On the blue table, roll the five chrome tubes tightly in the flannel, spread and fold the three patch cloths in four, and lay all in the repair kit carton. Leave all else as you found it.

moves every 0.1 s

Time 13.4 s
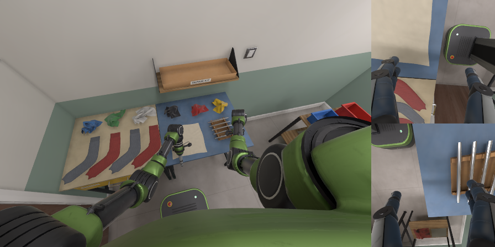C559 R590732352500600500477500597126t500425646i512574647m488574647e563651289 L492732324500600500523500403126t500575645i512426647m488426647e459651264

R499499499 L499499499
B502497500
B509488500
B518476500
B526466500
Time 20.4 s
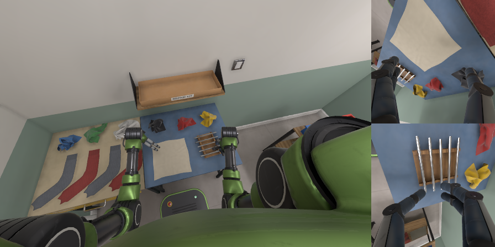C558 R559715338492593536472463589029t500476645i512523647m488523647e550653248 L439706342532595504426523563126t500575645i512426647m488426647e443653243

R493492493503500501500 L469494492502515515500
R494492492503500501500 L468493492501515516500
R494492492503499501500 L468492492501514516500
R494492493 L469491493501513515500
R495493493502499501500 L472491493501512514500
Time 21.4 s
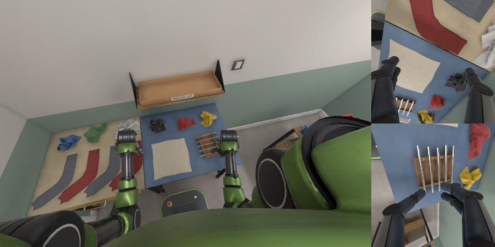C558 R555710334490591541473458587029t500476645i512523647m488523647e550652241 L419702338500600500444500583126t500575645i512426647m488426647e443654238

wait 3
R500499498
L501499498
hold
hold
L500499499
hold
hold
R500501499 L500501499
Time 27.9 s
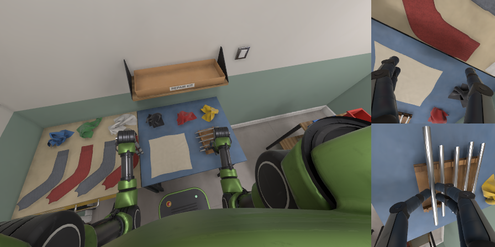C558 R541723337492593535473464589006t500488645i512511646m488511647e546658247 L413706334500600500444500583126t500575645i512426647m488426647e437658235

R443490504501501501500
R440494505501501501500
R439496504
R438496505501501502500
R438497505500501502500
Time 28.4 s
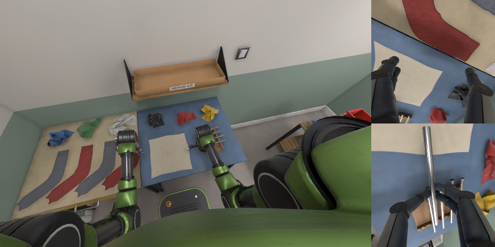C558 R516720339492593536475463589006t500488645i512511646m488511647e547658253 L413706334500600500444500583126t500575645i512426647m488426647e438658234

R438499505499501502500
R438501506498501501500
R439504507497501501500
R439506507497501500500
R440508506497501500500
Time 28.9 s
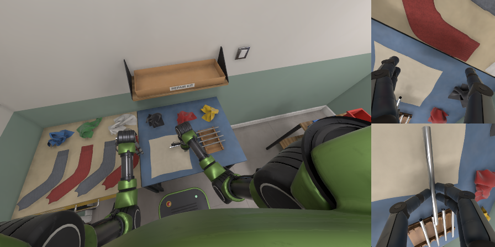C558 R489722341492594534477465591006t500488645i512511646m488511647e538657267 L413706334500600500444500583126t500575645i512426647m488426647e438658234

R441510506496502500500
R443514505495502501500
R449518503494502500500
R463522501491501499500
R477522499489500499500
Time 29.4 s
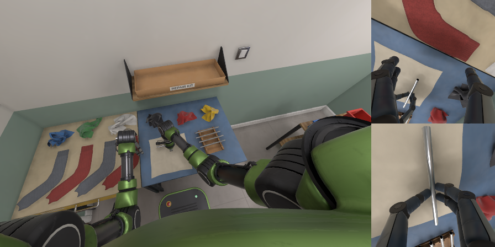C558 R465729343495596527479473594006t500488645i512511646m488511647e521651282 L413706334500600500444500583126t500575645i512426647m488426647e438658234

R490517498490500499500
R497511498493500499500
hold
hold
hold
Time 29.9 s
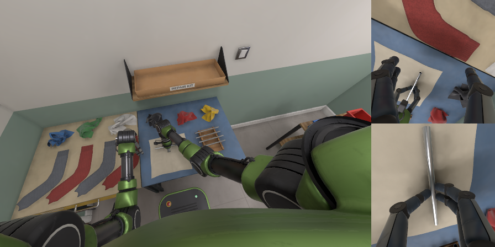C558 R463734343496598517478483596006t500488645i512511646m488511647e515646289 L413706334500600500444500583126t500575645i512426647m488426647e438658234

hold
Rt500505498i500495498m500495498
Rt500499500i500499500m500499500
Rt500499500i500502500m500502500
Rt500498500i500503500m500503500
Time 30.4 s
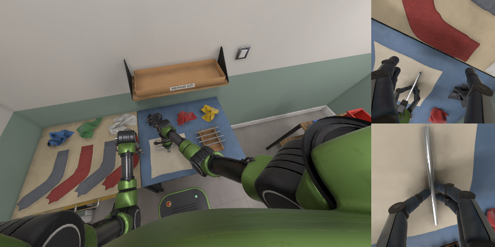C558 R463734343496598517478483596009t500486645i512512647m488512647e516646289 L413706334500600500444500583126t500575645i512426647m488426647e438658234

Rt500497500i500504500m500504500
Ri500505500m500505500
Rt500497500
Rt500498500
hold
Rt500498501
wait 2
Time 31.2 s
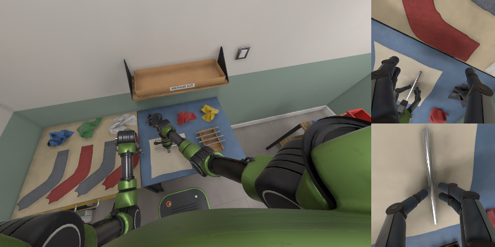C558 R463734343496598517478483596019t500481645i512518647m488518647e516646289 L413706334500600500444500583126t500575645i512426647m488426647e438658234

R500497499502500501500t500496500i500504500m500504500
R500493499504499501500t500495500
R502487498509499502500t500497500i500503500
R505481497512498503500
R515477496512498503500
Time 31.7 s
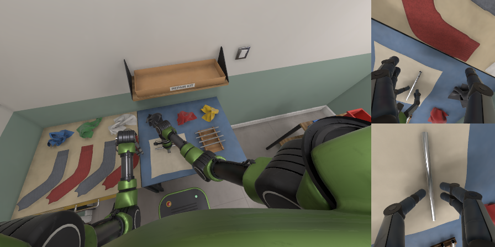C558 R463730342494597525478474594027t500477646i512521647m488521647e520650283 L413706334501600500444500583126t500575645i512426647m488426647e438658234

R527475497510499502500
R542479499507499501500
R553483501
R560487503503499500500
R562489503
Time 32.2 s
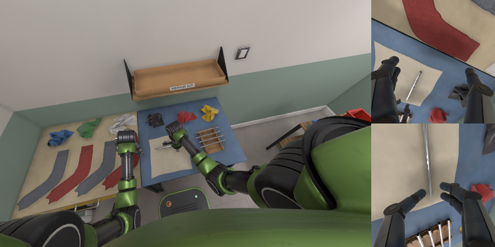C558 R480721343491593535477464590027t500477646i512521647m488522647e534656271 L413706334501600500444500583126t500575645i512426647m488426647e438658234

R563492503
R562494503501500499500
R563497502501500499500
R562500501501499499500
R563502500
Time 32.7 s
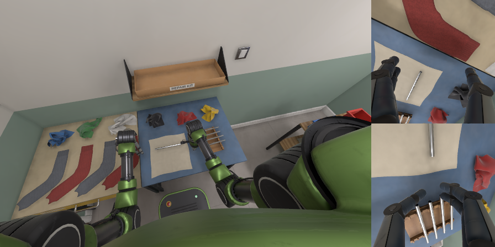C558 R508719345490593536476463590027t500477646i512521647m488522647e543658261 L413706334501600500444500583126t500575645i512426647m488426647e438658234

R562503500500499499500
R562504500500499498500
R562506500
R561509501500499498500
R557513501499499498500
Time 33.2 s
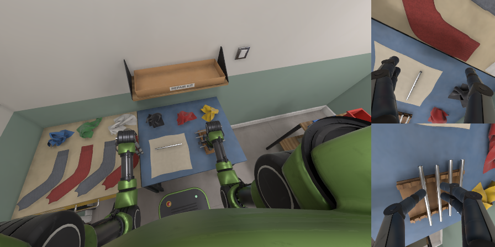C558 R532721345490593535474463589027t500477646i512521647m488522647e546658255 L413706334500600500444500583126t500575645i512426647m488426647e437658234

R540519502497499498500
R521524502496499498500
R507521503496500498500
R501515502497500498500
hold
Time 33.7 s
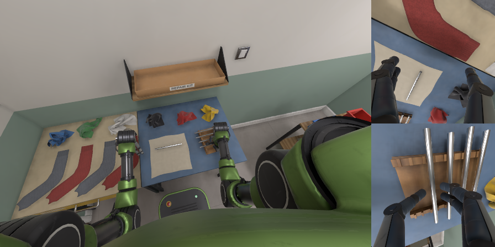C558 R545730346492595531472468591027t500477646i512521647m488522647e545658260 L413706334500600500444500583126t500575645i512426647m488426647e437658234

hold
R500500499
hold
hold
Rt500505500i500495500m500495500
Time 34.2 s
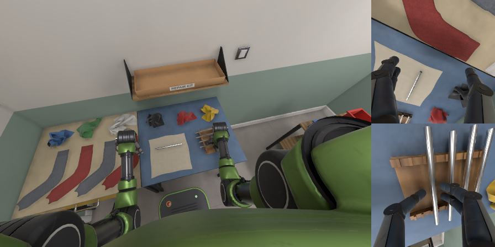C558 R545731346493595530472469591027t500477646i512521647m488522647e545658260 L413706334500600500444500583126t500575645i512426647m488426647e437658234

hold
Rt500506500i500495500m500494500
Rt500506500i500494500m500494500
Rt500506500i500494500m500494500
Rt500506500i500494500m500494500
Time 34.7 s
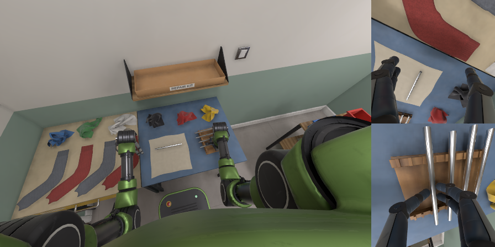C558 R545731346493595530472469591010t500486646i512513647m488513647e546658260 L413706334500600500444500583126t500575645i512426647m488426647e437658234

Rt500506500i500494500m500494500
Rt500502499i500497499m500498499
Rt500506496i500495497m500495497
Rt500510495i500492496m500492496
Rt500511495i500491496m500491496
hold
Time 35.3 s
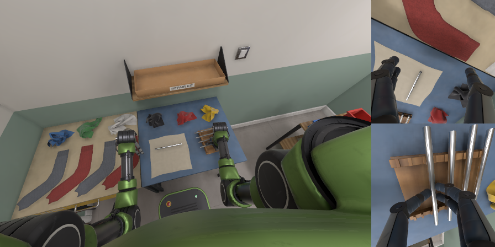C558 R545731346493595530472469591007t500488645i512512647m488512647e546658260 L413706334500600500444500583126t500575645i512426647m488426647e437658234

hold
R500497499
R500493499501500500500
R499486499503500501500
R496481499504500501500
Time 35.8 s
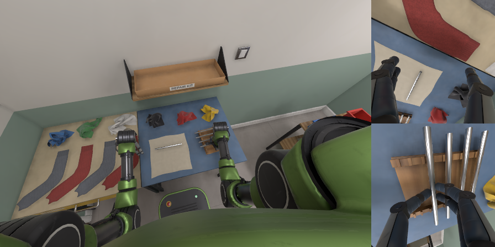C558 R545728346492594532472467590007t500488645i512512647m488512647e546658259 L413706334500600500444500583126t500575645i512426647m488426647e437658234

R483478497504501501500
R468479496503501501500
R453484495502501501500
R445490495502501502500
R442494494
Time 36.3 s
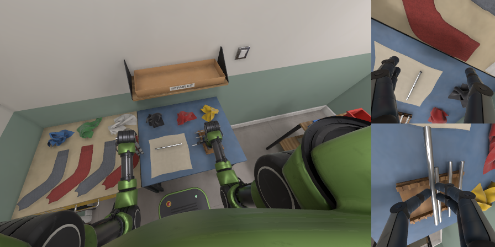C558 R528721345492593536474463589007t500488645i512512647m488512647e546658256 L413706334500600500444500583126t500575645i512426647m488426647e437658234

R441496495501501502500
R441496495500501501500
R441497495500501501500
R441499495500501501500
R441501495500501502500
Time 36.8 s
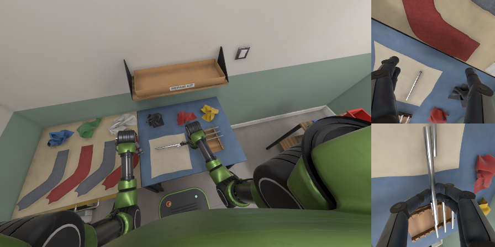C558 R505720343492593537476463589007t500488645i512512647m488512647e543658261 L413706334500600500444500583126t500575645i512426647m488426647e437658234

R441504496500501502500
R441506496
R441508496500501501500
R442510496500501501500
R444514496500502502500
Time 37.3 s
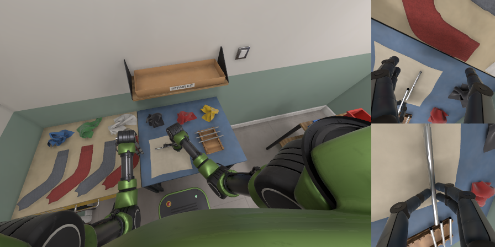C558 R477724341492593537478462590007t500488645i512512647m488512647e534656270 L413706334500600500444500583126t500575645i512426647m488426647e438658234

R449518495
R463522495
R477523495
R490518497
R496512498
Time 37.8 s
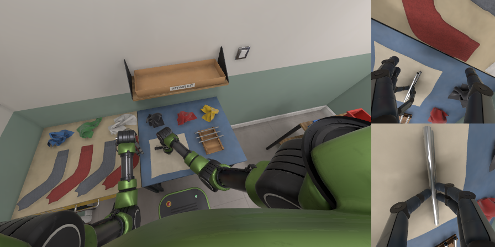C558 R464732340491593537479462590007t500488645i512512647m488512647e525653276 L413706334500600500444500583126t500575645i512426647m488426647e438658234

hold
R501502499
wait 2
Rt500504498i500495498m500495498
Rt500499500i500499500m500499500
Rt500498500i500502500m500501500
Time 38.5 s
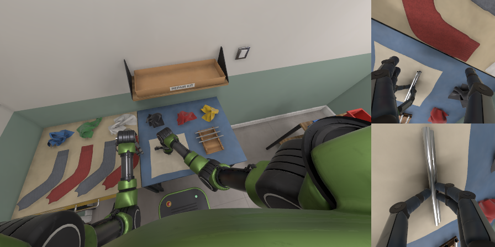C558 R463734340491592537479462590009t500487645i512512647m488513647e525653277 L413706334500600500444500583126t500575645i512426647m488426647e438658234

Rt500498500i500503500m500503500
Rt500497500i500504500m500504500
Rt500496500i500504500m500505500
Rt500495500
Rt500495501m500502500
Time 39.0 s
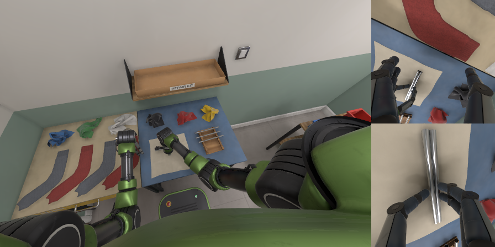C558 R463734340491592537479462590018t500483645i512517647m488518647e525653277 L413706334500600500444500583126t500575645i512426647m488426647e438658234

Rt500495501
Rt500495501
hold
Rt500495502
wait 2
R501498498499500500500t500491501i500504500m500503500
R501494498t500490501
R502486498498499499500t500490501
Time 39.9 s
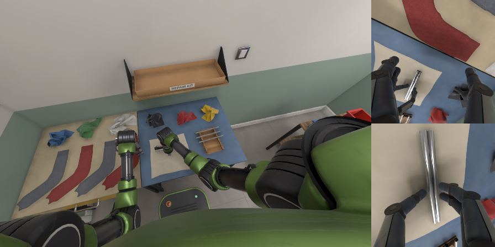C558 R463733340491593536479463590026t500477646i512520647m488520647e525653277 L413706334500600500444500583126t500575645i512426647m488426647e438658234

R506478498498499498500
R520474502498498499500t500502500
R536475505500499499500t500505500
R549479509501499500500t500505499
R555484511
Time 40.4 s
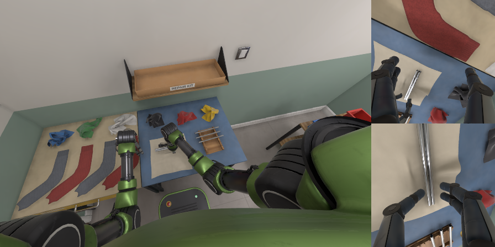C558 R474723341491593535477464591029t500476646i512521647m488521647e531655273 L413706334501600500444500583126t500575645i512426647m488426647e438658234

R557489512501499500500
R557492512t500501500
R557494512502500499500
R558495512502500499500
R558497511
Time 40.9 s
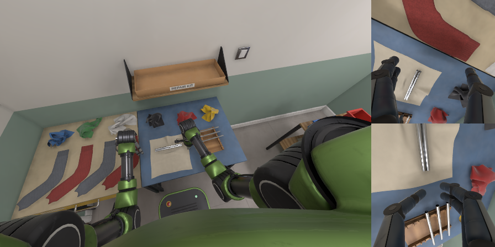C558 R498719347490593536476463590027t500477646i512522647m488521647e540657266 L413706334501600500444500583126t500575645i512426647m488426647e438658234

R559499510501499499500
R558502510500499499500
R559503510
R558504510500499499500
R558506509500499498500
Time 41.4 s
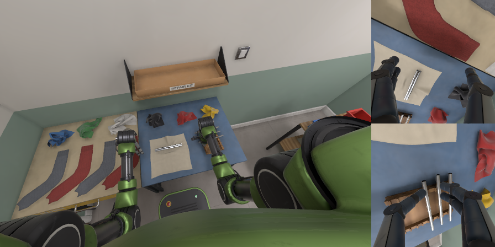C558 R521720351490593536475463589027t500477646i512522647m488521647e544658263 L413706334500600500444500583126t500575645i512426647m488426647e437658234

R556510509499499498500
R551514508499499498500
R535519507497499498500
R518523505496499498500
R505519503496500498500
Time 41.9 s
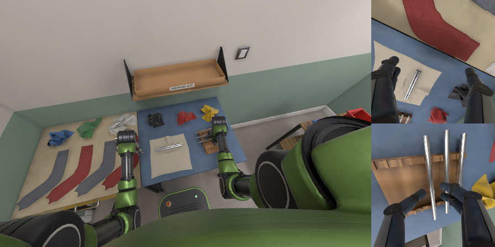C558 R543727355491594532472467590027t500477646i512522647m488521647e545657268 L413706334500600500444500583126t500575645i512426647m488426647e437658234

R501513502 L500500499
R500506500
hold
hold
hold
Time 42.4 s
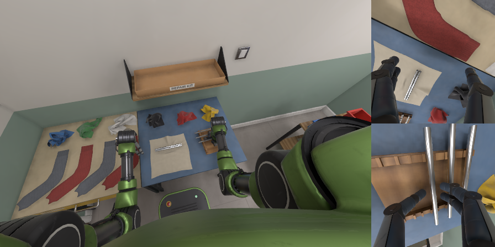C558 R543731356492595530472469591027t500477646i512522647m488521647e545657270 L413706334500600500444500583126t500575645i512426647m488426647e438658234

Rt500504500i500495500m500495500
Rt500505500i500494500m500494500
Rt500505500
Rt500505500i500494500m500494500
Rt500505500i500494500m500494500
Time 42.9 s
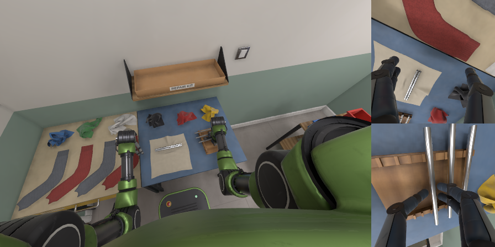C558 R543731356492595530472469591016t500483646i512516647m488515647e545657270 L413706334500600500444500583126t500575645i512426647m488426647e437658234

Rt500505500i500494500m500494500
Rt500505500i500494500m500494500
Rt500503500i500499499m500499499
R500500499t500504498i500496498m500496498
Rt500508496i500493497m500493497
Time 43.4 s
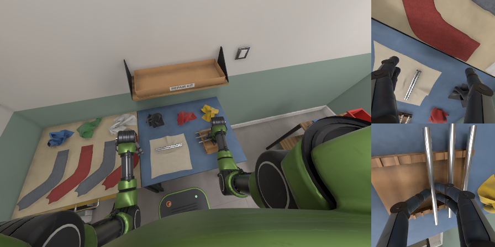C558 R543731356492595530472469591008t500487646i512512647m488512647e545657270 L413706334500600500444500583126t500575645i512426647m488426647e438658234

Rt500511495i500490496m500490496
hold
Ri500490496m500490496
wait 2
R500497499
R500494499501500500500
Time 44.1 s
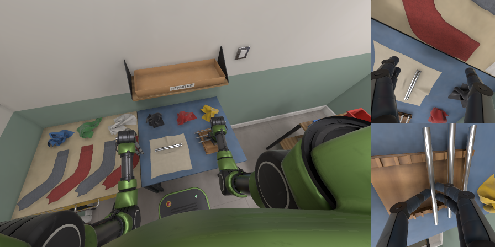C558 R543731356492595530472469591006t500488645i512511647m488511647e545657270 L413706334500600500444500583126t500575645i512426647m488426647e437658234

R499487499502500500500
R496481497503500501500
R484478494504501501500
R469479491504501502500
R455484488
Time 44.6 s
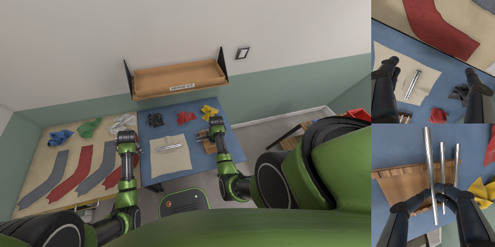C558 R538723355492593535473464590006t500488645i512511647m488511647e545658265 L413706334500600500444500583126t500575645i512426647m488426647e437658234

R447489486501501501500
R444494485501501501500
R443495485
R443497484501501501500
R443497484500501501500
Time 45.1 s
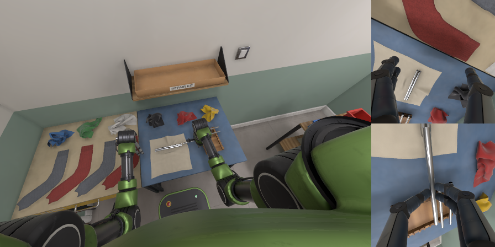C558 R512720348492593537475463589006t500488645i512511647m488511647e543658263 L413706334500600500444500583126t500575645i512426647m488426647e438658234

R443499485
R443501485499501502500
R444504485
R444505485
R444507485499501501500
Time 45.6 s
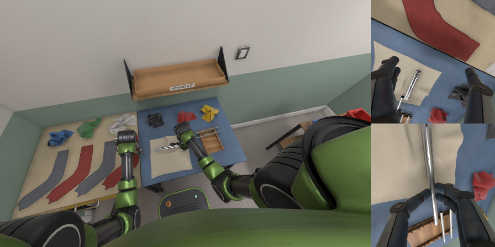C558 R487722342492593536477463590006t500488645i512511647m488511647e538657266 L413706334500600500444500583126t500575645i512426647m488426647e438658234

R444510485
R447514485499501501500
R451518487499501501500
R464521490
R477522493
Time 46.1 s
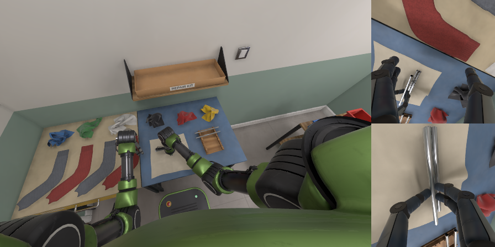C558 R467728337492593535478464591006t500488645i512511647m488511647e528655273 L413706334500600500444500583126t500575645i512426647m488426647e438658234

R490518496
R496512498500500501500
hold
hold
Rt500506498i500494498m500494498
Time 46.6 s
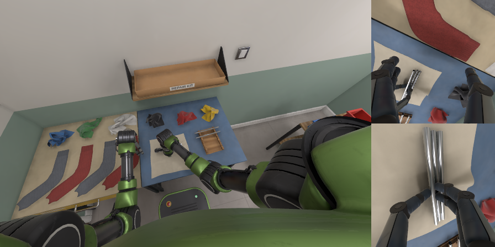C558 R464733336492593535479464591006t500488645i512511647m488511647e526654274 L413706334500600500444500583126t500575645i512426647m488426647e438658234

Rt500504498i500495498m500495498
hold
Rt500504499i500496499m500497499
Rt500502500i500499500m500499500
Rt500499500i500501500m500501500
Rt500498500i500503500m500503500
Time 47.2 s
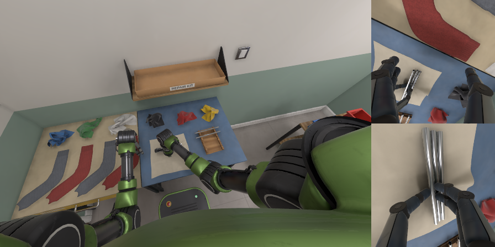C558 R464733336491593535479464591008t500486646i512511647m488511647e526654274 L413706334500600500444500583126t500575645i512426647m488426647e438658234

Rt500497500i500504500m500504500
Rt500496500i500505500m500505500
R501500500t500496500i500507500m500508500
Rm500506500
Rt500498500i500503500m500503500
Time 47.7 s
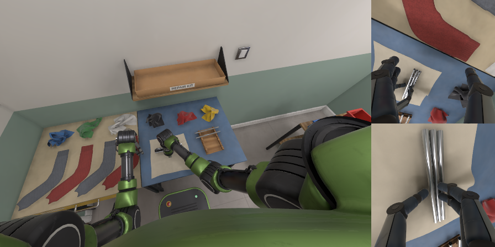C558 R464733336491593535479464591019t500482645i512518647m488518646e526654274 L413706334500600500444500583126t500575645i512426647m488426647e438658234

Rt500498500
Rt500498500
Rt500498500
Rt500498500
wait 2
R501497499t500498501
R501493498
R502485498t500499501
